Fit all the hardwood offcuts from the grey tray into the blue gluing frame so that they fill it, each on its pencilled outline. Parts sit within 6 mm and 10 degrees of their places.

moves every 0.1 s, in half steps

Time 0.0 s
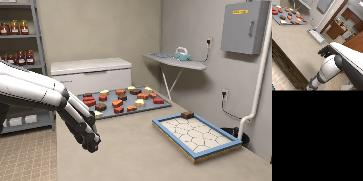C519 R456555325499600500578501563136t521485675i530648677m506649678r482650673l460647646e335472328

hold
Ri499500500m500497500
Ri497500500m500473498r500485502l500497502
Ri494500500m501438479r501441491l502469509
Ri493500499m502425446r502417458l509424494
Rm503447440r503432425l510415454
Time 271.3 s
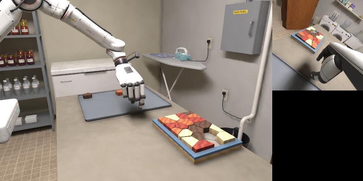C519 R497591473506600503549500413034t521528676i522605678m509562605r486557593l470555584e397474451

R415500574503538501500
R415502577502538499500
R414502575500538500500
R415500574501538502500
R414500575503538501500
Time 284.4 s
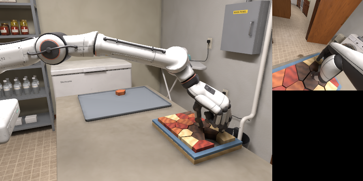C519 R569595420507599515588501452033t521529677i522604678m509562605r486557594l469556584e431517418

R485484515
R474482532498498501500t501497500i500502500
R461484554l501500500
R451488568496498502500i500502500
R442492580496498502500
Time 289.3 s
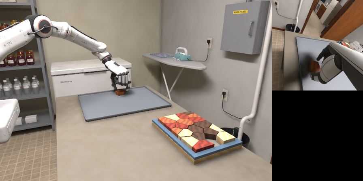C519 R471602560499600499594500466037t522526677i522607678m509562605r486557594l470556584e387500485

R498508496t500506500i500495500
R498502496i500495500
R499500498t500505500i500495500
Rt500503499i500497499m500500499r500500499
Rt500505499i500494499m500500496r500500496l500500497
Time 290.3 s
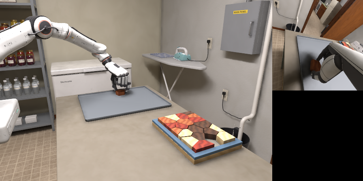C519 R471603560499600499594500466030t521531676i521603678m509562598r486557588l470557579e387501485

R499476498m500500496r500501496l500501497
R499460498
R499450498500498500500m500501498r499502498l500501498
R498446496
R498448496
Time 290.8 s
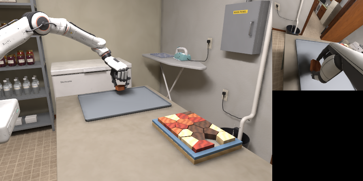C519 R471595560500600499594500467031t521531676i522603678m509562593r486559583l469558575e386496483

R499458498
R499470498
hold
R501492497
hold
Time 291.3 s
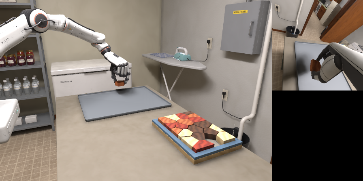C519 R471587560499600499594500467031t521531676i522603678m509563592r486559583l469559574e385494482

hold
B500499500
B500493500
B500483500
B500470500
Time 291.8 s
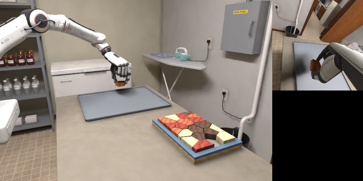C519 R472587559500600499594500467031t521531676i522603678m509563592r486559583l469559574e387494479

B500458500
B500449500
B500443500
B500438500
B500436500
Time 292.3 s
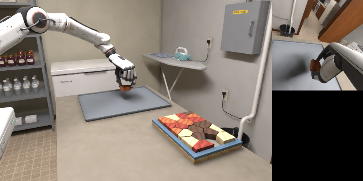C519 R483587531499600499594500467031t521531676i522603678m509563592r486559583l469559574e397494453

B500438500
B500441500
B500447500
B500455500
R497498499 B501465500
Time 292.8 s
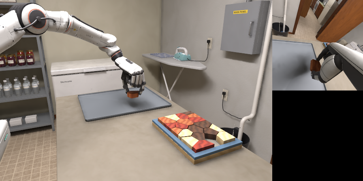C519 R494587503499600499594500467031t521531676i522603678m509563592r486559583l469559574e409494425

Rt501506499r500501499 B500478500
B500490500
hold
hold
hold
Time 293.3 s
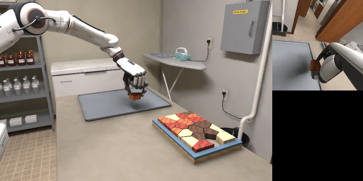C519 R496587498499600499594500467031t522531676i522603678m509563592r486560582l469559574e411494420

hold
R510498481500494500500
R524498464500486500500
R540500444500478500500
R551500431502472499500
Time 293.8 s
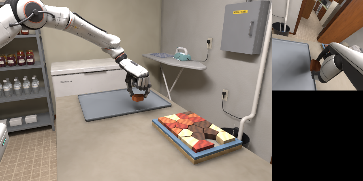C519 R502588492500600498597500477031t522531676i522603678m509563592r486560582l469559574e412488415

R560500419503468501500
R565500411503464501500
R568500408502464499500
R570500407502464499500
R567498410502464499500
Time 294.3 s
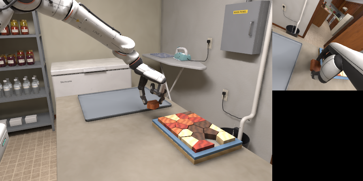C519 R519589469499600499599501510031t522531676i522603678m509563592r486560582l469559574e419477398

R564498412502466499500
R556498423502470499500
R550496433502474499500
R546496438502476499500
R544496439502476499500
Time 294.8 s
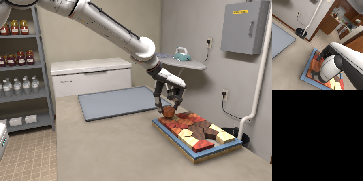C519 R534589450499600499593501538031t522531676i522603678m509563592r486560582l469559574e426476386

R546498438500476500500
R545498441500478500500
R546498438503476501500
R548498434503474501500
R551500431502472499500
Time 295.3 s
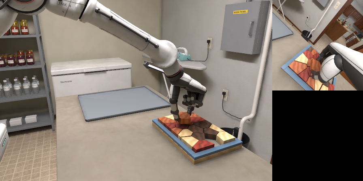C519 R547589433499600499581502558031t522531676i522603678m509563592r486560582l469559574e435481377

R556502423502468499500
R565504414503464501500
R562506418501468502500
R551510431500474500500
R535508448502480499500
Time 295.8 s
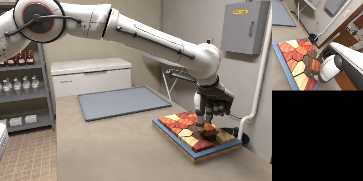C519 R563591413499600499561502580031t522531676i522603678m509563592r486560582l469559574e449498367

R522506465502486499500
R511502483500492500500
hold
hold
hold
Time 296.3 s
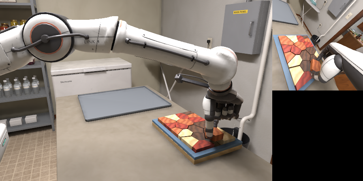C519 R566592409499600499555501584031t522531676i522603678m509563592r486560582l469559574e452506364

R497498499
hold
hold
hold
hold
hold
hold
R496498502
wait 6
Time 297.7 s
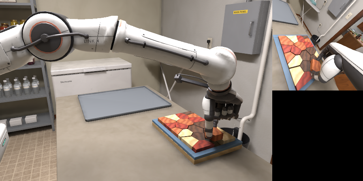C519 R566592409499600499555501584031t522531676i522603678m509563592r486560582l469559574e452505365

R498500496501502497500
R497504495
R498506496
R499506498
R499506498
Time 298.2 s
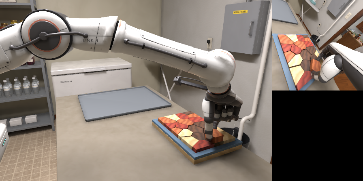C519 R566594408500600499556500583031t522531676i522603678m509563592r486560582l469559574e452505364

R497506499
R496504502
R496502502
hold
R497498499
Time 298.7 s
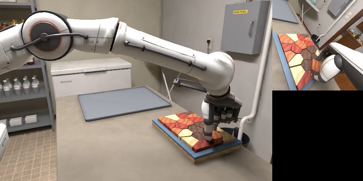C519 R566595408500600499556500583031t522531676i522603678m509563592r486560582l469559574e452505364

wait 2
Rt500503500i500497500
Rt499500500i500499500
Rt500499500i500501500
Rt500498500i500502500
Rt500498500i500502500
Rt500498500i500502500m500500503r500499502l500499502
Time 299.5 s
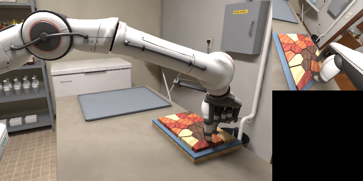C519 R566595408500600499556500583034t521529677i522605678m509563592r486560582l469559574e452505364

Rt500498500m500499507r500497504l501497504
Rm500500508r500496505l501497505
Rm500500508r500497505l501498504
Rm500500506r500500503
Rr500500503l501500502
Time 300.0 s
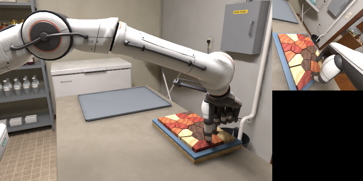C519 R566595408500600499556500583036t521527677i522606678m509562603r486555588l470555580e452505364

Rr500500503l501500503
Rr500500503
Rr500501502l500500502
R497494499r500501502l500501502
R493482495
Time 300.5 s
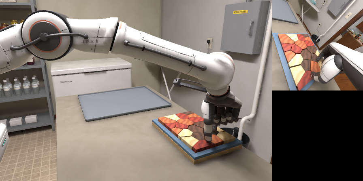C519 R566595408500600499556500583036t522527677i522606678m509562605r486556593l470555584e452505364

R484466488
R471444477t500495500i500505500
R459424468t500489500i500511500
R456412465t500484500i500515500
R457416467t500484500i500515500
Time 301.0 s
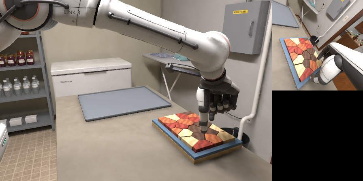C519 R559579402502600500556499583052t521516677i521617678m509562605r486557594l470556585e444488361

R461430471500500504500i500510500
R472452479
R483472486
R493488495
hold
